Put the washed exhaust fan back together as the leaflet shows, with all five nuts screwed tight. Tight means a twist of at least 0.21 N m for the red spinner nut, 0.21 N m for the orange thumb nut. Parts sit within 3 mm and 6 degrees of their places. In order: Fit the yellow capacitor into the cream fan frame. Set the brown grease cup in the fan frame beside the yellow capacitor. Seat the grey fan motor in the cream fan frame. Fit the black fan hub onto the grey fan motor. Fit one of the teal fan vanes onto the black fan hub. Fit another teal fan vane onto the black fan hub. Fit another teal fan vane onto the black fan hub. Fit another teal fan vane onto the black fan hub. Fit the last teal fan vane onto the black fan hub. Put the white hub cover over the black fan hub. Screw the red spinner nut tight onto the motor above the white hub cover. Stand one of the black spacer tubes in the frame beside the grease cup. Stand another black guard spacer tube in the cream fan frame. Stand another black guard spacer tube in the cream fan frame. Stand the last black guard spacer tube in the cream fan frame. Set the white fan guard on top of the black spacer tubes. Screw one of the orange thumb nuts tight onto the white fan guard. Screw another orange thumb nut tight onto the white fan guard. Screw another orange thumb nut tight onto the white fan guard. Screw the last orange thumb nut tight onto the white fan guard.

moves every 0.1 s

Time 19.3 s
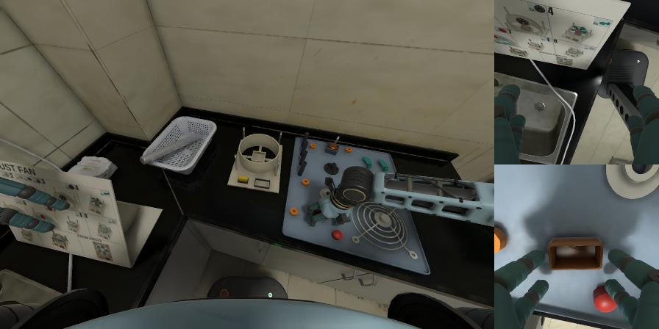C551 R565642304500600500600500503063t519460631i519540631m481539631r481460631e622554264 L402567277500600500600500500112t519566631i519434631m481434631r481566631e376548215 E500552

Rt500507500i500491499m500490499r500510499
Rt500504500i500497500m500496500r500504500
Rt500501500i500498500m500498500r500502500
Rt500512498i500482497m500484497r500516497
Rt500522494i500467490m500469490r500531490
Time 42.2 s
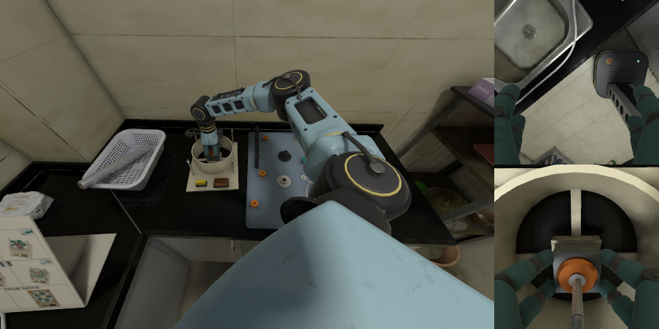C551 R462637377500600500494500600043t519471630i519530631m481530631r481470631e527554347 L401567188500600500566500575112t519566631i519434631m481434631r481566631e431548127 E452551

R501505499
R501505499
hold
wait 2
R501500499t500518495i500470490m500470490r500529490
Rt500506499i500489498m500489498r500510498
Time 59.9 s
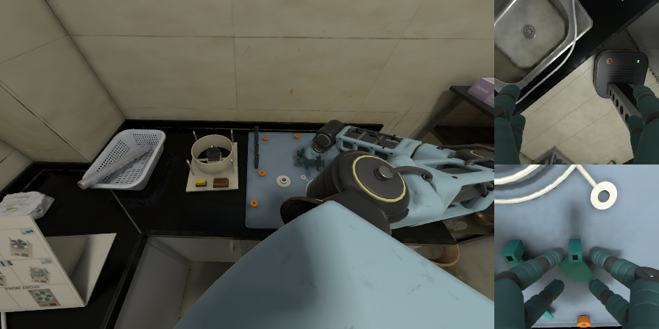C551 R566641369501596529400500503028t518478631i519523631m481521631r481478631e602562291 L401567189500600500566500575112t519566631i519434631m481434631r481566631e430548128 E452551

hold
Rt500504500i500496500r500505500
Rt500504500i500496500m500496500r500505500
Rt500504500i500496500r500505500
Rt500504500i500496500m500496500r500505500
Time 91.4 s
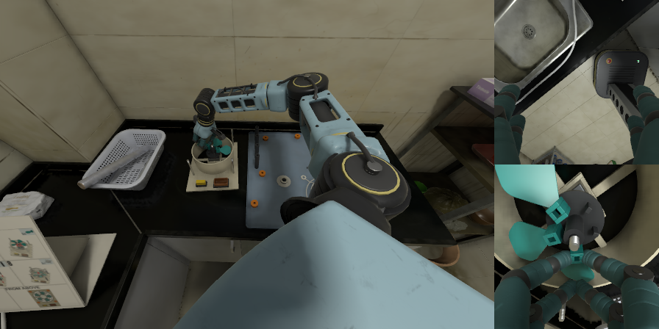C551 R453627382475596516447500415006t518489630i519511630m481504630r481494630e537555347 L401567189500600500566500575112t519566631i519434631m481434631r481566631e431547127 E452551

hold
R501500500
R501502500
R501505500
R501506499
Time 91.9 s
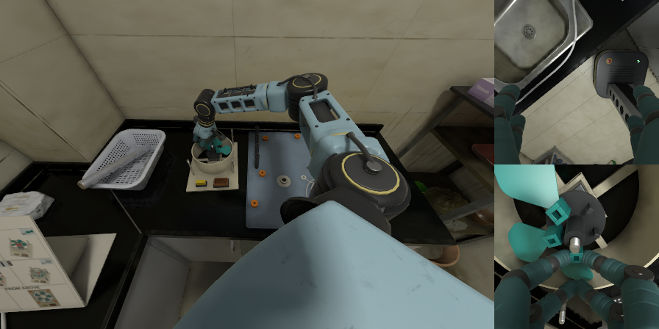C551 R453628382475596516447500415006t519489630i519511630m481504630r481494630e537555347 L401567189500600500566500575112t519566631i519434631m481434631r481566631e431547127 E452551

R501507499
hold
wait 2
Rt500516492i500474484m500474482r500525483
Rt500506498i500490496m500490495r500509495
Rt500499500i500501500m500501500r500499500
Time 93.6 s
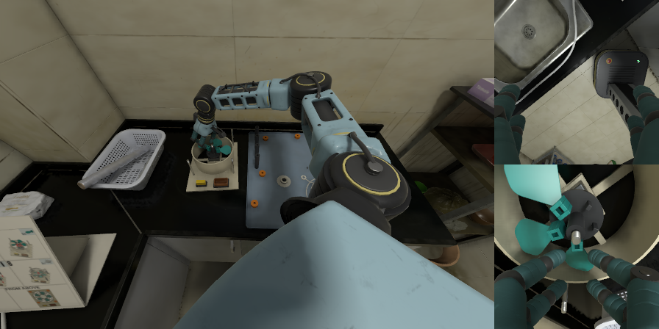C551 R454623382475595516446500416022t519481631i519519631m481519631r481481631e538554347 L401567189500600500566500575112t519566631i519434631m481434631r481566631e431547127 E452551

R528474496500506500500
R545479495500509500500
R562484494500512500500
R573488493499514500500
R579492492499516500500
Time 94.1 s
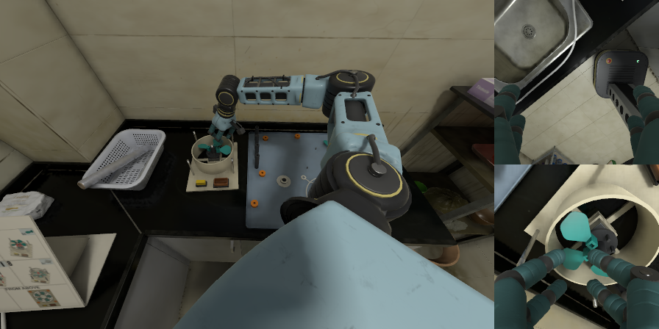C551 R477614380477595520434500425022t519481631i519519631m481519631r481481631e558552344 L401567189500600500566500575112t519566631i519434631m481434631r481566631e431547127 E452551

R580496492499516499500
R581499491499516499500
R581500491499516499500
R581501491499516499500e553506450
R581502491499517499500e547508447
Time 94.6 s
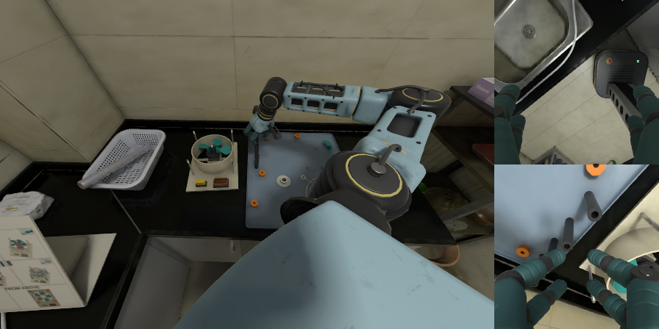C551 R512614377483595525418500443022t519481631i519519631m481519631r481481631e585552327 L401567189500600500566500575112t519566631i519434631m481434631r481566631e430547128 E452551

R580504491499517500500
R580505491499516500500
R581506491499516499500
R581506492500516499500e523504443
R581508492500517499500
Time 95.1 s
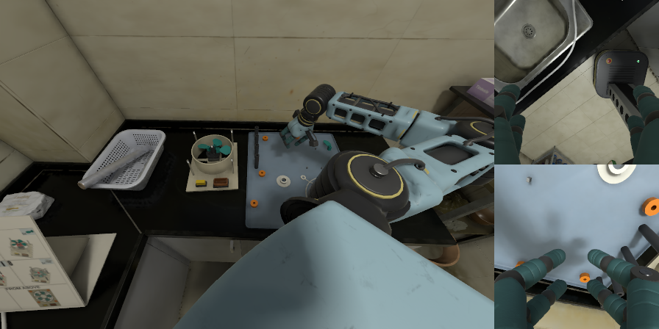C551 R543616374488595528407499463022t519481631i519519631m481519631r481481631e600555302 L401567189500600500566500575112t519566631i519434631m481434631r481566631e430547128 E452551

R580509492500517499500
R580511491499516499500e508499457
R580512492500516499500e505501461
R578515492500516499500e502504469
R575518492500515499500 Le500500500
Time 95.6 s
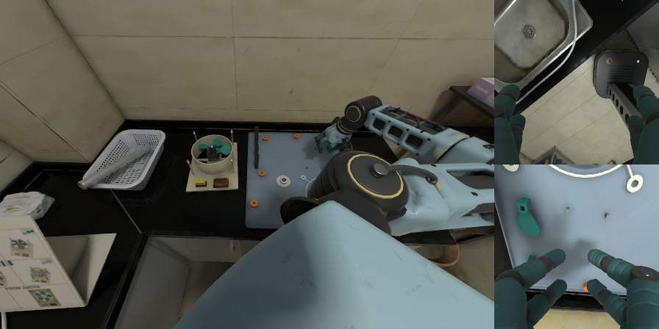C551 R581622371496595530401499489022t519481631i519519631m481519631r481481631e604556283 L401568189500600500566500575112t519566631i519434631m481434631r481566631e430548128 E452551

R564521493500513499500e501494485
R552523494500511499500e501485496
R533523497e501481506
R517521499500504499500e500484510
R506515500e500491507
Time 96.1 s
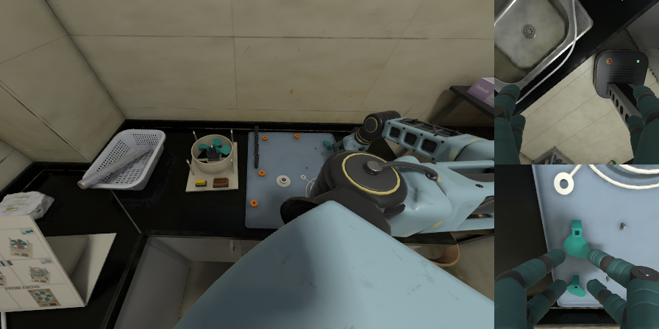C551 R599631369500596530400499501022t519481631i519519631m481519631r481481631e604552281 L401567189500600500566500575112t519566631i519434631m481434631r481566631e430548128 E452551

Re500496504
hold
R499500499
hold
hold
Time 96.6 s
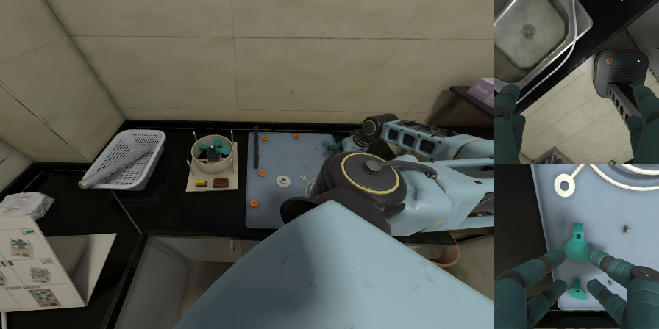C551 R599633369500595530400500501022t519481631i519519631m481519631r481481631e604551282 L401567189500600500566500575112t519566631i519434631m481434631r481566631e430548128 E452551

R499504499e500497502
R498510498500501500500e500495504
R498517498e499493510 Le499502500
R498522499e499496512
R499519499e499500510
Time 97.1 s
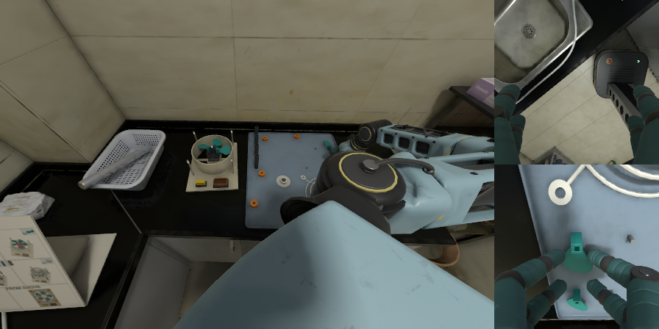C551 R598639368500595530400500502022t519481631i519519631m481519631r481481631e604549285 L401567189500600500566500575112t519566631i519434631m481434631r481566631e430548128 E452551

R499513499e500504504
R500506500e500504501
Re500501500
hold
hold
hold
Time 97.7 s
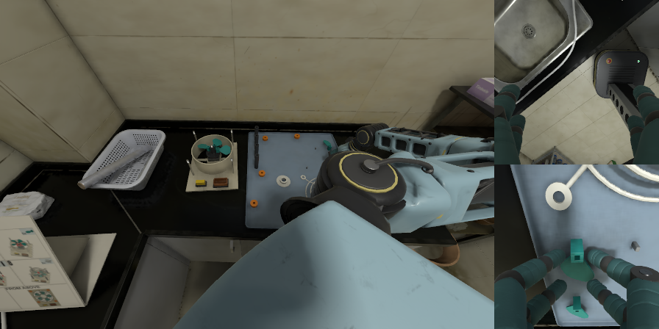C551 R598641368500595530400500502022t519481631i519519631m481519631r481481631e604550286 L401567189500600500566500575112t519566631i519434631m481434631r481566631e430548128 E452551

hold
hold
R499500500
R498500500
hold
R499500500
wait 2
Rt499506500i500495500m500495500r500504500
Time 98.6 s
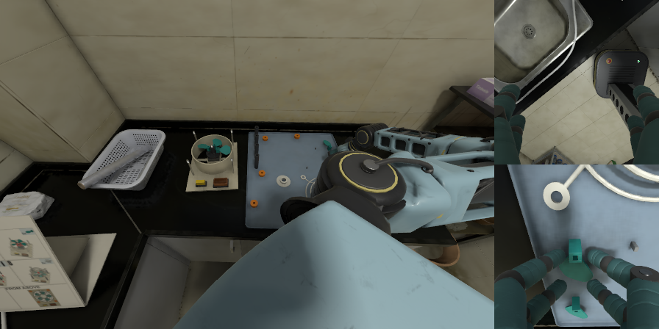C551 R598641368500595530400500502021t519481631i519519631m481519631r481481631e604550286 L401567189500600500566500575112t519566631i519434631m481434631r481566631e430548128 E452551

hold
Rt500506500i500495500r500504500
Rt500506500i500495500m500495500r500504500
Rt500500499i500495500m500495500r500504500
Ri500499500r500504500
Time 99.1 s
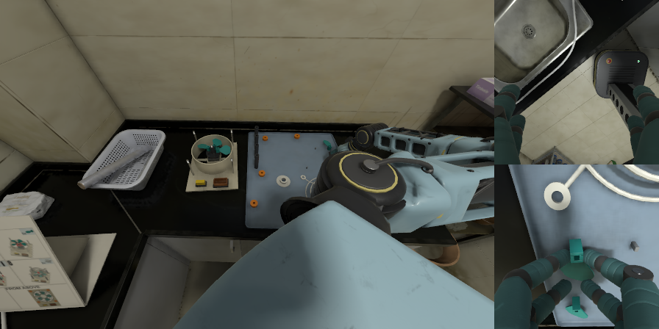C551 R598641368500595530400500502010t518486632i519513632m481511631r481487631e603550286 L401567189500600500566500575112t519566631i519434631m481434631r481566631e429548128 E452551

Rm500495500r500504500
Ri500500499m500495500r500504500
Rm500495500r500504500
Rt500499500m500496500r500504500
Rr500504500
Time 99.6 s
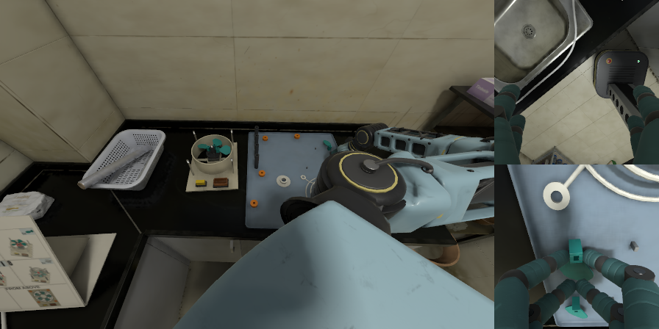C551 R598641368500595530400500502012t518485631i519513631m481506631r481492631e604550286 L401567189500600500566500575112t519566631i519434631m481434631r481566631e430548128 E452551

Rt500505498i500492497m500493496r500507496
Rt500515494i500478490m500479488r500520488
Rt500522488i500468480m500469477r500531478
R500494500t500523488i500467478m500467475r500532476
R500485500r500532477
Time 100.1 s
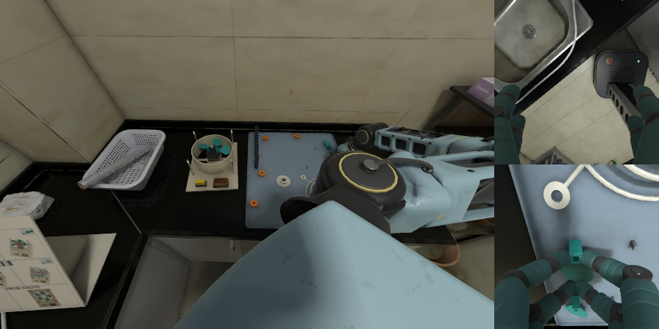C551 R598640368500595530400500502006t518488629i519511630m481504630r481494630e604550286 L401567189500600500566500575112t519566631i519434631m481434631r481566631e430548128 E452551

R494476500500503500500t500521489m500468476
R484471500500509500500
R467470500500518500500
R450471500500528500500e498489510
R435474500500537500500e497497522
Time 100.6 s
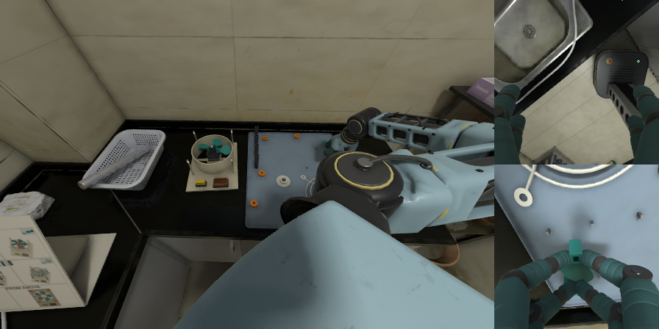C551 R588629368506595529402500521006t518488629i519511630m481504630r481494630e603544286 L401567189500600500566500575112t519566631i519434631m481434631r481566631e429548128 E452551

R427476501500542500500e495504536
R423479501500545500500e490510551
R421481502500546501500
R419483502500546501500
R419485501500547500500
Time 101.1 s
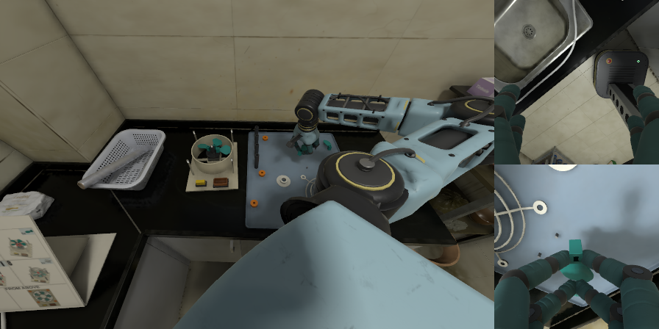C551 R553619368524596517441500581006t518488629i519511630m481504630r481494630e598547307 L401567189500600500566500575112t519566631i519434631m481434631r481566631e430548128 E452551

R419486501500547500500
R420487501500547500500
R420488501500547500500
R420489500500547500500
R420491500500547500500e432506542
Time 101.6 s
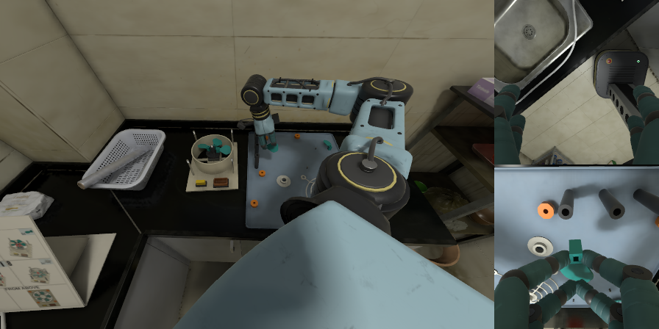C551 R518614368530595497509500600006t518488629i519511630m481504630r481494630e573553336 L401567189500600500566500575112t519566631i519434631m481434631r481566631e430548128 E452551

R420492500500547501500e432502533
R421494500501547501500
R421496500501547501500
R423499500501546501500
R426504500501544501500
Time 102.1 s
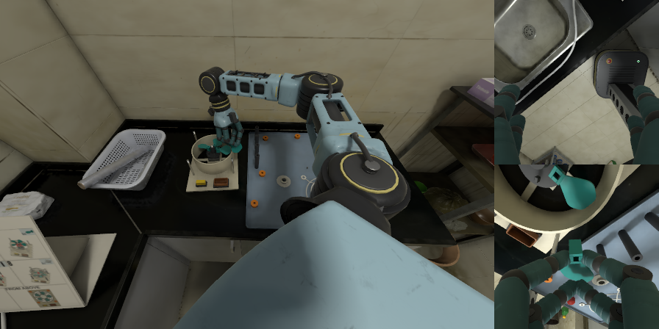C551 R483612368521595478572500570006t518488629i519511630m481504630r481494630e543555347 L401567189500600500566500575112t519566631i519434631m481434631r481566631e430548128 E452551

R436509500501538501500
R451516500501530501500
R469520500501520501500
R486523501
R496520501
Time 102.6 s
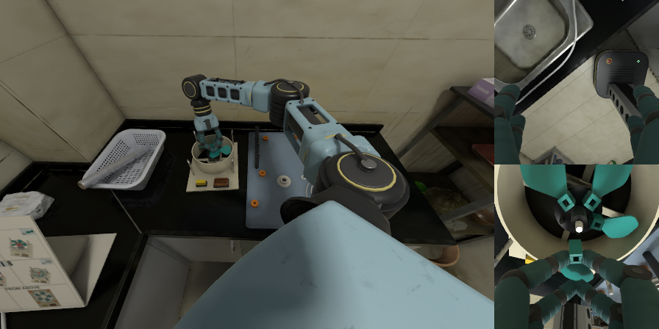C551 R466620368513595472592500540006t518488629i519511630m481504630r481494630e526559346 L401567188500600500566500575112t519566631i519434631m481434631r481566631e431548128 E452551

hold
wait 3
Ri500467477
R501500500
R503501500
R505504499
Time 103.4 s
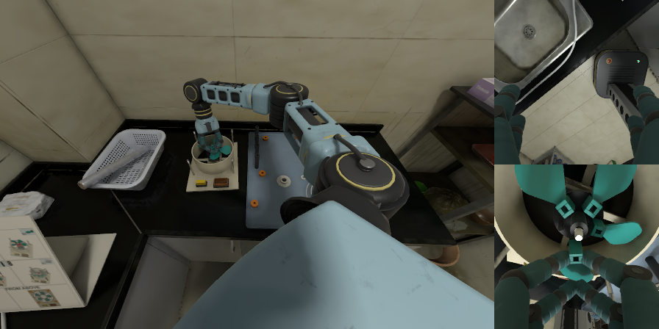C551 R466622368512595473592500540006t518488629i519511630m481504630r481494630e526560346 L401567189500600500566500575112t519566631i519434631m481434631r481566631e431548128 E452551

R505507498
R504508499
R502507499
R502506500
R501505499
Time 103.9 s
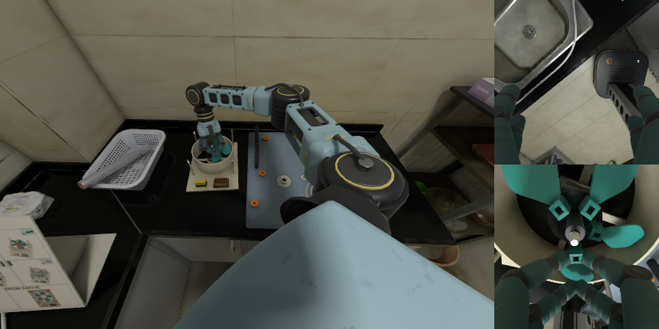C551 R467625368512595473592500540006t518488629i519511630m481504630r481494630e527561346 L401567189500600500566500575112t519566631i519434631m481434631r481566631e430548128 E452551

R501505499
R501504499
R501503500
hold
hold
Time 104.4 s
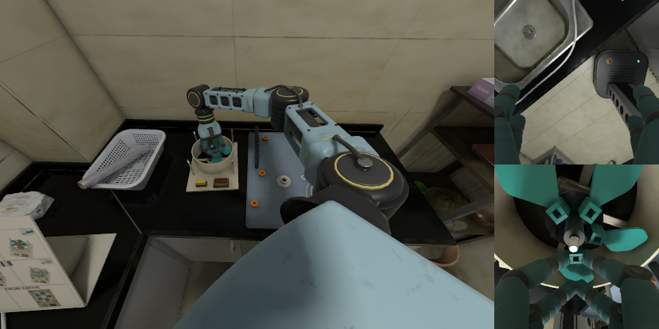C551 R467627368512595473592500540006t518488629i519510630m481504630r481494630e526562346 L401567189500600500566500575112t519566631i519434631m481434631r481566631e430548128 E452551

hold
hold
hold
R501499499
R502499499
hold
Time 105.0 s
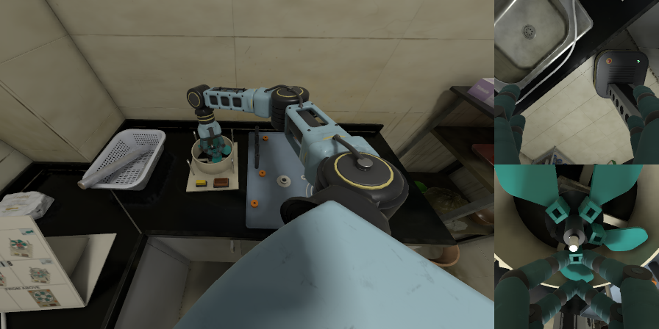C551 R467627367512595473592500540006t518488629i519510630m481504630r481494630e527562346 L401567189500600500566500575112t519566631i519434631m481434631r481566631e430548128 E452551

hold
hold
R501502500
R501504500
R500506500
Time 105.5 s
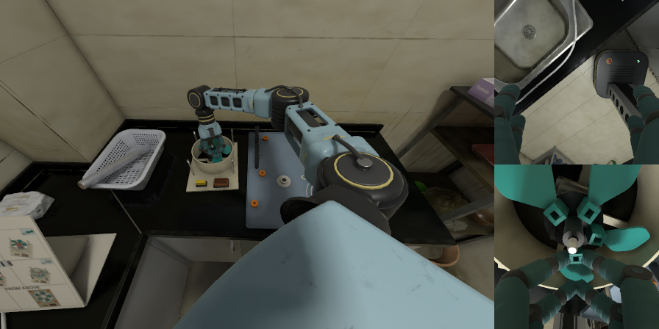C551 R467628368512595473592500540006t518488629i519510630m481504630r481494630e527562346 L401567189500600500566500575112t519566631i519434631m481434631r481566631e430548128 E452551

R500507500e497500499
Re498499499
Rt500520490
hold
hold
Rt500516493i500473484m500475483r500525484
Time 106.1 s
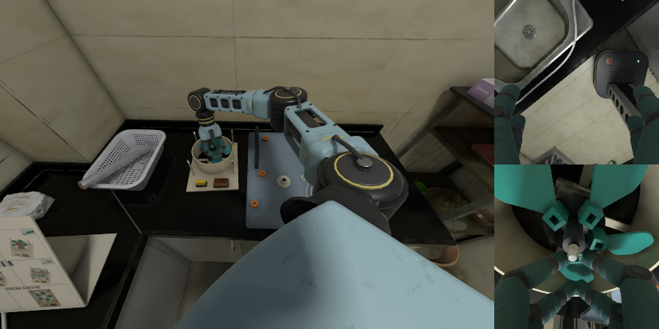C551 R467630368512595473592500540006t518488629i519510630m481504630r481494630e526562346 L401568189500600500566500575112t519566631i519434631m481434631r481566631e431548127 E452551

Rt500505498i500490496m500491496r500509496
Rt500499500i500501500m500501500r500499500
Rt500497500i500503500m500503500r500497500
Rt500496500i500505500m500505500r500495500
Rt500493500i500507500m500511500r500491500
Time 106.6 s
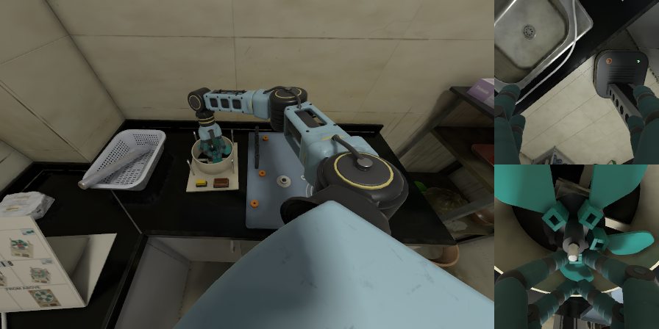C551 R467630368512595473592500540013t518484630i519514630m481507630r481491630e526562346 L401568189500600500566500575112t519566631i519434631m481434631r481566631e431548127 E452551

Rt500494501i500505501m500511501r500491501
Rt500499501r500493501
R501498499
R502491500500499500500m500502500
R505483500501497500500
